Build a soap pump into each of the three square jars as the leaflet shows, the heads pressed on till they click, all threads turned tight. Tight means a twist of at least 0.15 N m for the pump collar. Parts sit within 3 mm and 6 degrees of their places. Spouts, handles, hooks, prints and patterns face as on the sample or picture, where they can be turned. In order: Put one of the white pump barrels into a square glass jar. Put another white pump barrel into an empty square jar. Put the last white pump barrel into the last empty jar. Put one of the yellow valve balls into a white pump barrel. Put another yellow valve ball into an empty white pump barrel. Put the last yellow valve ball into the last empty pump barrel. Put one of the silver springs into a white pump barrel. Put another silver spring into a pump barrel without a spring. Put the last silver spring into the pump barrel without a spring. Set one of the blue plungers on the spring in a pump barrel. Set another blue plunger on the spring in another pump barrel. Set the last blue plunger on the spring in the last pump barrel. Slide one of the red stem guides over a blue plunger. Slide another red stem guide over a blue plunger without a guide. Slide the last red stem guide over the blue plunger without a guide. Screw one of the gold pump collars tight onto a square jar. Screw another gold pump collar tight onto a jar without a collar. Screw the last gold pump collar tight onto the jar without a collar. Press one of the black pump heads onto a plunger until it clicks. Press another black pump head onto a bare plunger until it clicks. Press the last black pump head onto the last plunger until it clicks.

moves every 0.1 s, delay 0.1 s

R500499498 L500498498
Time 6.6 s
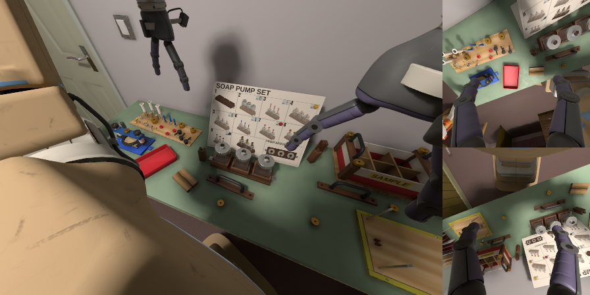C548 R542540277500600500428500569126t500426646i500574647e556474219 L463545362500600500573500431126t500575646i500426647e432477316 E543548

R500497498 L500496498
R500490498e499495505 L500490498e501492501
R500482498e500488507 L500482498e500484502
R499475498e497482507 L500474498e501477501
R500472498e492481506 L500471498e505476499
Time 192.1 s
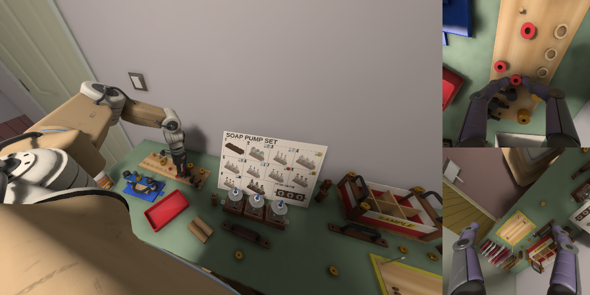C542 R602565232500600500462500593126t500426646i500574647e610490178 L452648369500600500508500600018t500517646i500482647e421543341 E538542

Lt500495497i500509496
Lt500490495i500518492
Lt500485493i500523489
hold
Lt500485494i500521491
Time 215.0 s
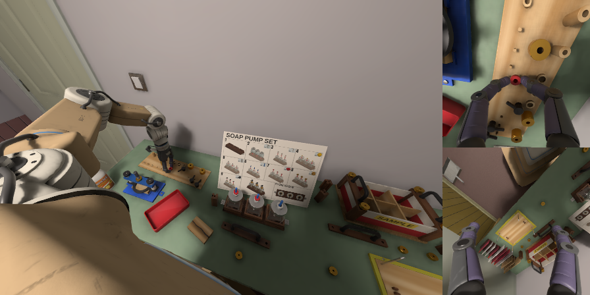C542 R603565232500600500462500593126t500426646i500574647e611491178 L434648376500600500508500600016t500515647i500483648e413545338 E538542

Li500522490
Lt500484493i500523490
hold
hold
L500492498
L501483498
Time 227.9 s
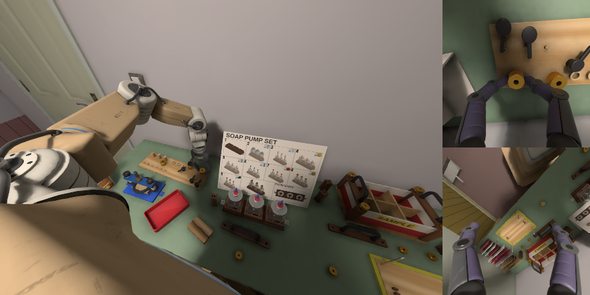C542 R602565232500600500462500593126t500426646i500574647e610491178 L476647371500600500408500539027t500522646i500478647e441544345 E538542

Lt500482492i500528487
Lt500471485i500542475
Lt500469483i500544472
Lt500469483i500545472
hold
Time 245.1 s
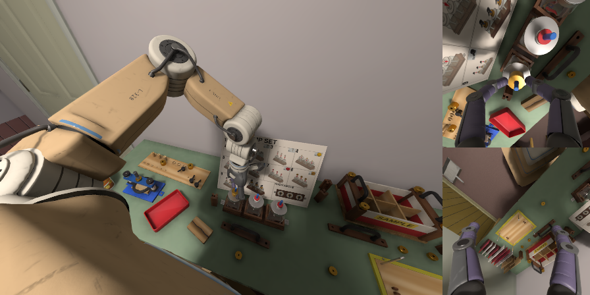C542 R602565232500600500462500593126t500426646i500574647e610491178 L514624327500600501542501409029t500523645i500478646e473521338 E538542

L499499499500441500500
L500499500501442500500e500507502
L499499500501442500500
L499499499500443500500
L499499499500442500500
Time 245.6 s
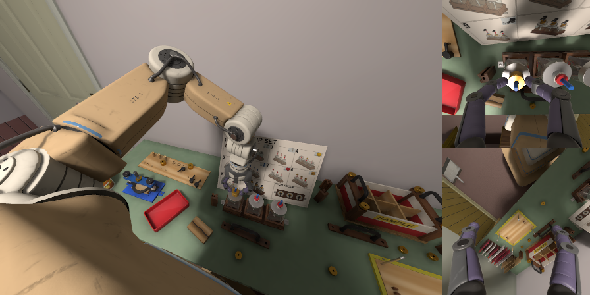C542 R602565232500600500462500593126t500426646i500574647e610491178 L514624327499600501598501480028t500523645i500478646e471524339 E538542

L499499500501442500500
L499499499501443499500e498507502
L499499499501442499500
L499499499500442500500
L499499500500442500500
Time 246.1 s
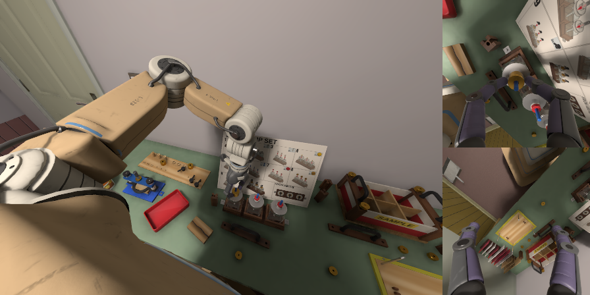C542 R602565232500600500462500593126t500426646i500574647e610490178 L514624327499600501567500574029t500523645i500477646e470529341 E538542

L499499500500441500500e501499500
L499499499500441499500
L499498499501443499500e499501501
L498499499500442500500e501499499
L499499500500442500500
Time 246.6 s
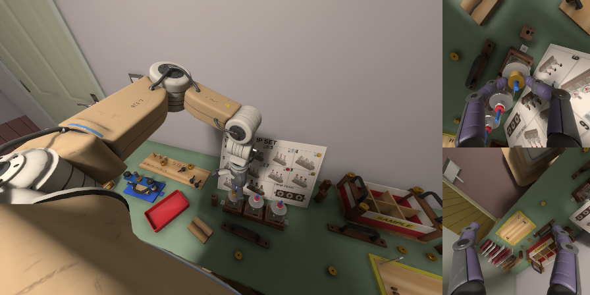C542 R602566232500600500463500593126t500426646i500574647e610491178 L514625327499600500470500596029t500523645i500477646e469532341 E538542

L499499500500442500500e500503500
L499499500500441499500e499501500
L499499500501442499500e500498500
L499498499500442500500
L499498499500443500500e501500500
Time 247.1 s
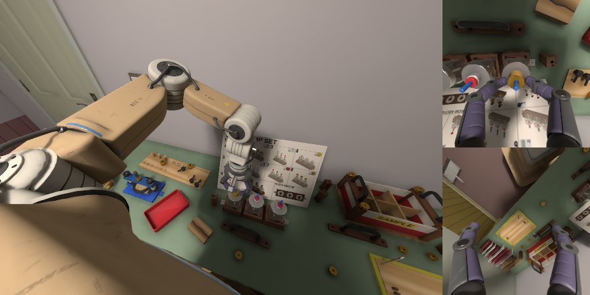C542 R602565232500600500462500593126t500426646i500574647e610491178 L514624327500600500403500522029t500523645i500477646e469530341 E538542

L499499499500443500500e502498499
L499499500501451499500
L499499499500461499500
L499499499500478500500
L499499500500492500500
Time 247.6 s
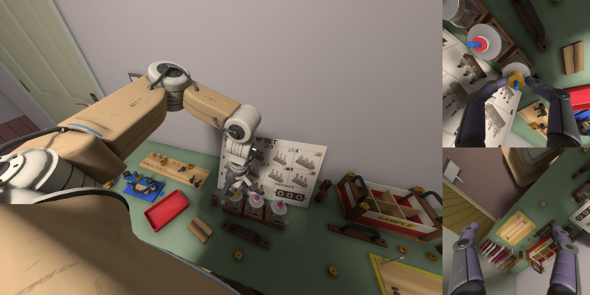C542 R602565232500600500462500593126t500426646i500574647e610491178 L514624327500600500419500442029t500523645i500477646e469531342 E538542

hold
hold
L499499498
Lt500497501i500503501
hold
L499498499t500500501i500499501
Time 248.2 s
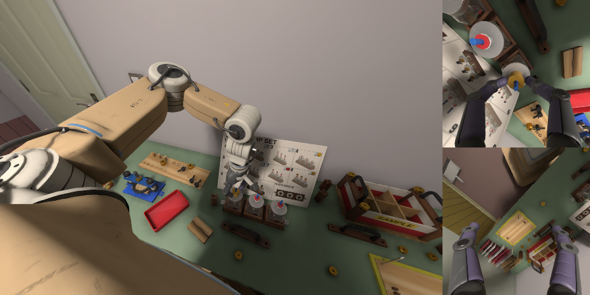C542 R602565232500600500462500593126t500426646i500574647e610491178 L514624327500600500420500440028t500522645i500478646e469532342 E538542

Lt500490496i500516494
Lt500478490i500533483
Lt500470484i500544473
L499499499500502500500
L499498499500514500500t500470484i500543474
